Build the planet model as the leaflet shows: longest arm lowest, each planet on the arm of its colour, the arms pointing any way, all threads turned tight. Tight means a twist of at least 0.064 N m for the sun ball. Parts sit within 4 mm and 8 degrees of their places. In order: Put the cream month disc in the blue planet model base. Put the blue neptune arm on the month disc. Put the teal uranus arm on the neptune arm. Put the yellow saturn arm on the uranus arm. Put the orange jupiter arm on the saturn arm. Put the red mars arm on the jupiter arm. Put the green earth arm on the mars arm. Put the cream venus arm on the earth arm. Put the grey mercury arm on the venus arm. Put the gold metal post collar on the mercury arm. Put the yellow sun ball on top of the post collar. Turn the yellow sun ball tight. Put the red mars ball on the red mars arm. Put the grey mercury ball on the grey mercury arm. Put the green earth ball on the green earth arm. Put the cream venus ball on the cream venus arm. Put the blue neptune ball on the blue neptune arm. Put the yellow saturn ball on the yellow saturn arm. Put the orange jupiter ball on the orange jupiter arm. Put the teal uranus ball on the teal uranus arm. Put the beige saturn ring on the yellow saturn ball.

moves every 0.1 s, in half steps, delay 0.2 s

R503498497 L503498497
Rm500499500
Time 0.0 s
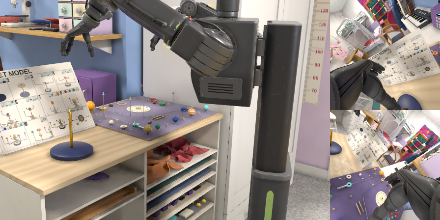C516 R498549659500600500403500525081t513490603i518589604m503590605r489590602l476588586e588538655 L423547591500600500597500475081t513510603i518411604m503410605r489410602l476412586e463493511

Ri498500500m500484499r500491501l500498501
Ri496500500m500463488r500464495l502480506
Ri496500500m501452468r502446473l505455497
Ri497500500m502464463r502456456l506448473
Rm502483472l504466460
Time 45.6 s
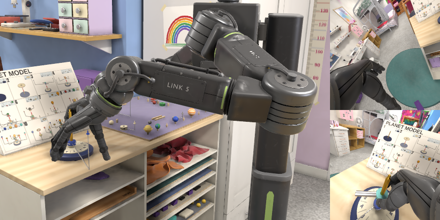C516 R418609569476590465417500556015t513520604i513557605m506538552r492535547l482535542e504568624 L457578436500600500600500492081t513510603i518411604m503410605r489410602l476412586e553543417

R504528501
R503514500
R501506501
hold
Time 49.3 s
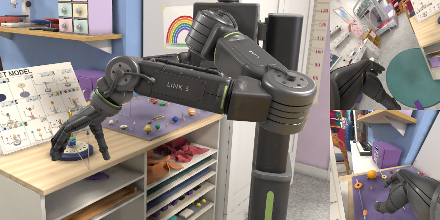C516 R439602664451587499494498600027t512512604i512566605m506537563r492534555l482533550e537556653 L457578436500600500600500492081t513510603i518411604m503410605r489410602l476412586e553543417

R559512633497532492500e512478514
R571514628497530494500e523476516
R582514619498530496500e530474518
R594516614499528499500
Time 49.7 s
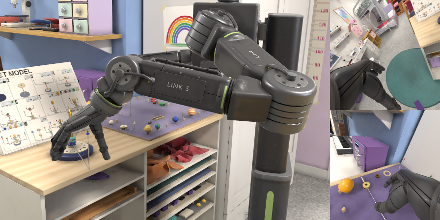C516 R447604686456589506513500599027t512512604i512566605m506537563r492534555l482533550e538554655 L457578436500600500600500492081t513510603i518411604m503410605r489410602l476412586e553543417

R599516608500526500500
R596516596500522500500
R590516582500518500500
R574514565503512500500
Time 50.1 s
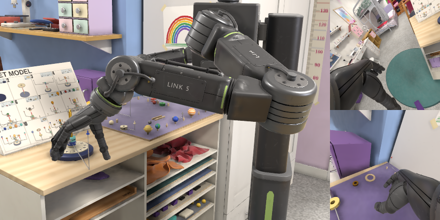C516 R462607705458590511528501596027t512512604i512566605m506537563r492534555l482533550e544550658 L457578436500600500600500492081t513510603i518411604m503410605r489410602l476412586e553543417

R555510544503508500500
R533506526
R519504512
hold
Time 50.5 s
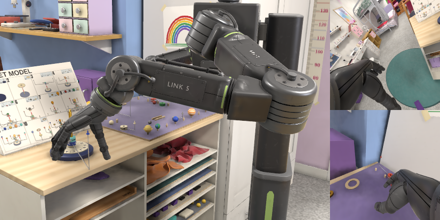C516 R473609715459590515534500594027t512512604i512566605m506537563r492534555l482533550e550547659 L457578436500600500600500492081t513510603i518411604m503410605r489410602l476412586e553543417

hold
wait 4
R498498496
hold
hold
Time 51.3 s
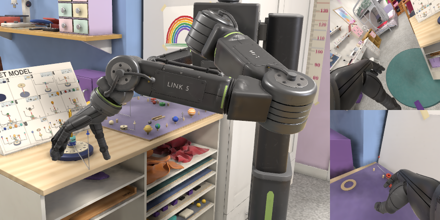C516 R475610716459590515535500594027t512512604i512566605m506537563r492534555l482533550e551547659 L457578436500600500600500492081t513510603i518411604m503410605r489410602l476412586e553543417

hold
hold
B500498504
B499494517
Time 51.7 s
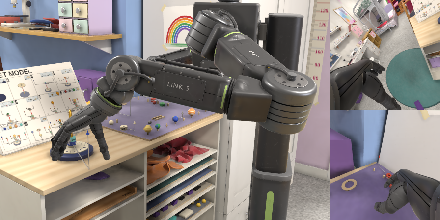C516 R474610716459590515535500594027t512512604i512566605m506537563r492534555l482533550e550547659 L457578436500600500600500492081t513510603i518411604m503410605r489410602l476412586e553543417

B499488535
B499482550
B498478560
B498477563
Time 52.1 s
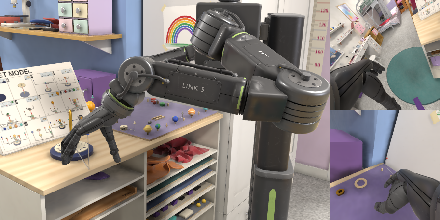C516 R462610713458590513528500596027t512512604i512566605m506537563r492534555l482533550e545547661 L465578432500600500600500499081t513510603i518411604m503410605r489410602l476412586e559543419

B498478559
B499482549
B499488534
B500494516
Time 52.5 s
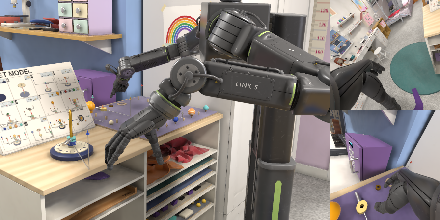C516 R435610703456590505511500599027t512512604i512566605m506537563r492534555l482533550e525547666 L487578428500600500599500517081t513510603i518411604m503410605r489410602l476412586e582543431

hold
hold
hold
hold
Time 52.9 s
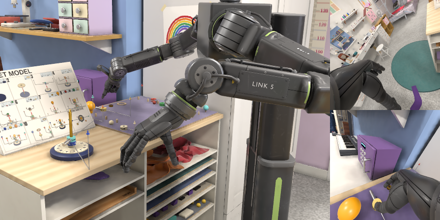C516 R428610699456590503506500600027t512512604i512566605m506537563r492534555l482533550e517547667 L492578426500600500598500521081t513510603i518411604m503410605r489410602l476412586e590543436

hold
hold
hold
R493498500
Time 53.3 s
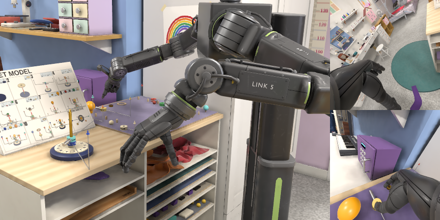C516 R428610700456590503506500600027t512512604i512566605m506537563r492534555l482533550e517547667 L492578427500600500598500521081t513510603i518411604m503410605r489410602l476412586e589543436

R484502500500502500500
R480510505498506497500
R486520508497510495500
R506530503499506498500
R524534498501498502500
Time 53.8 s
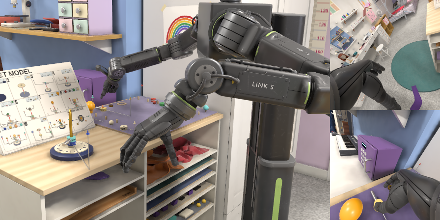C516 R426610700457590503507500600027t512512604i512566605m506537563r492534555l482533550e515548666 L492578426500600500598500521081t513510603i518411604m503410605r489410602l476412586e589543436

R531528494
R527518494502496503500
R516510496
hold
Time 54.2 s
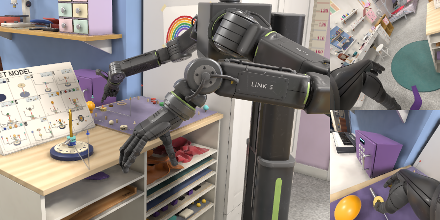C516 R428616700457590503509501600027t512512604i512566605m506537563r492534555l482533550e515550665 L492578426500600500598500521081t513510603i518411604m503410605r489410602l476412586e589543436

R504500500
hold
hold
hold
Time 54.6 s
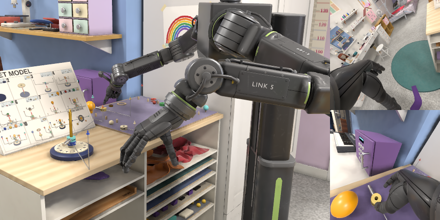C516 R430617700456590503508500600027t512512604i512566605m506537563r492534555l482533550e517550666 L492578426500600500598500521081t513510603i518411604m503410605r489410602l476412586e589543436

R497510499
R491524500
R487538501
R484544500t500503500i500497500
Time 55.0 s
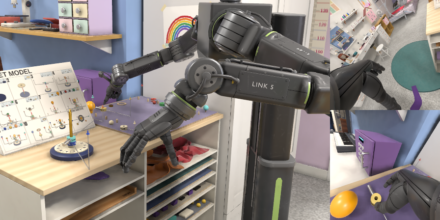C516 R429618700456590503508500600027t512512604i512566605m506537563r492534555l482533550e517550666 L492578426500600500598500521081t513510603i518411604m503410605r489410602l476412586e589543436

R488540500t500505500i500495500
R493532500t500505500i500495500
R498518501t500505500i500495500
Rt500504500i500495500
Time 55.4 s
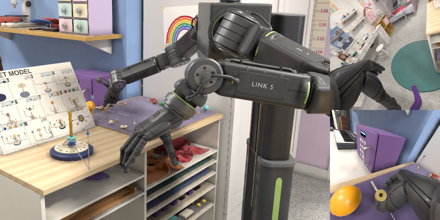C516 R427625700457590503508500600022t512515605i512563605m506537563r492534555l482533550e513555662 L492578426500600500598500521081t513510603i518411604m503410605r489410602l476412586e589543436

Rt500504500i500495500
Rt500501500i500495500
Rt500503499i500497499
Rt501509498i502491498m500500498r500500499l501500499
Rt501516496i502486496m500500497r500500497l501500498
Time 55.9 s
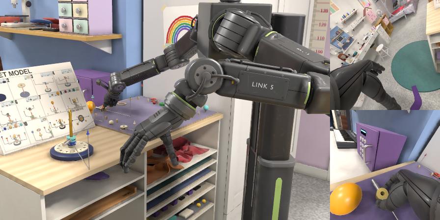C516 R427626700456590503508500600017t513518605i512558606m506537563r492534555l482533550e512557660 L492578426500600500598500521081t513510603i518411604m503410605r489410602l476412586e589543436

Rt501517496i502485496
R502498499t501517496i502484495m500500497l501500498
Rm500500497r500500498l500500498
R502492499r500500498
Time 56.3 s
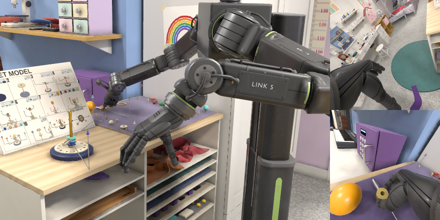C516 R427626700456590503508500600015t513520604i513557605m506537560r492534553l482533548e512557660 L492578426500600500598500521081t513510603i518411604m503410605r489410602l476412586e589543436

R502480499500498500500m500500497r500500498l500500498
R499454494
R493426483501496502500m500500498r500500498l500501498
R489398469502494503500m500500498r500500498
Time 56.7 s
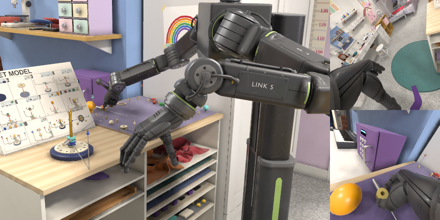C516 R427626700456590503508500600014t513520604i513557605m506537557r492534551l482533546e512557661 L492578426500600500598500521081t513510603i518411604m503410605r489410602l476412586e589543436

R484380456502492503500e520440535
R483372445500490504500
R479370436499488503500m500501498r500501499l500501499
R479374427499486503500
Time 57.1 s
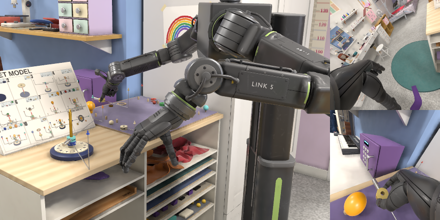C516 R425612696455589503505499600014t513520604i513557605m506537554r492534549l482534544e515550665 L492578426500600500598500521081t513510603i518411604m503410605r489410602l476412586e589543436

R479376420500484504500
R482384411499482505500
R486390402499480505500r500501499
R490404390497476506500
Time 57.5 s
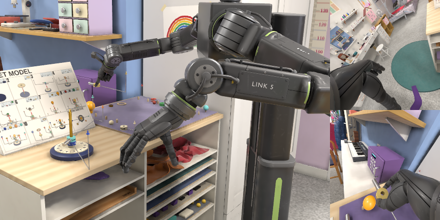C516 R421591685453588500498499600015t513520604i513557605m506538552r492535548l482535543e517542669 L492578426500600500598500521081t513510603i518411604m503410605r489410602l476412586e589543436

R493420379497470506500
R499442369495466507500
R504462362495462507500e492498498
R508482357495462507500
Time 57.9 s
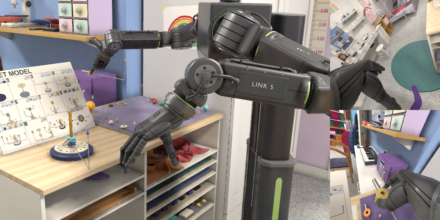C516 R419575668451587494486499599015t513520604i513557605m506538552r492535547l482535543e516539670 L492578426500600500598500521081t513510603i518411604m503410605r489410602l476412586e589543436

R512496355495460507500
R513508354496460505500
R516518355498462504500
R514524356497462502500
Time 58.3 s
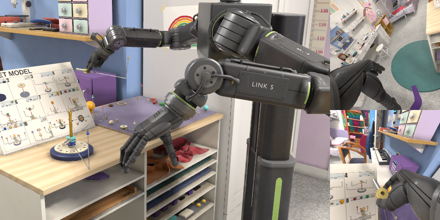C516 R419571645450585482466500594015t513520604i513557605m506538552r492535547l482535543e515540669 L492578426500600500598500521081t513510603i518411604m503410605r489410602l476412586e589543436

R514526356498462501500e465546467
R511530358500460500500e458540462
R508530357502460499500e453540458
R505532359503458498500e449540451
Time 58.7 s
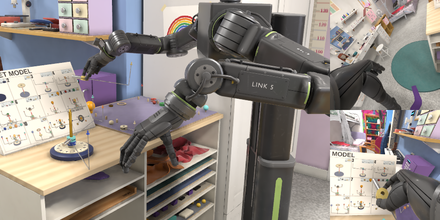C516 R421574622454584471447500585015t513520604i513557605m506538552r492535547l482535543e510547665 L492578426500600500598500521081t513510603i518411604m503410605r489410602l476412586e589543436

R500530364505456497500e448540445
R494528372507454496500e448534445
R488526382509452492500
R485522398509454492500
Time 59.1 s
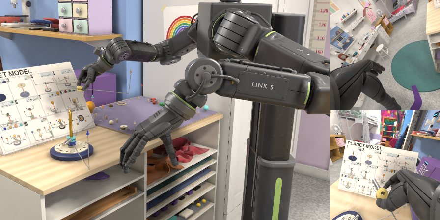C516 R422580596464585462427499568015t513520604i513557605m506538552r492535547l482535543e500555654 L492578426500600500598500521081t513510603i518411604m503410605r489410602l476412586e589543436

R483518413509460492500
R485516433508468493500
R488510451505478497500
R492506470503486498500
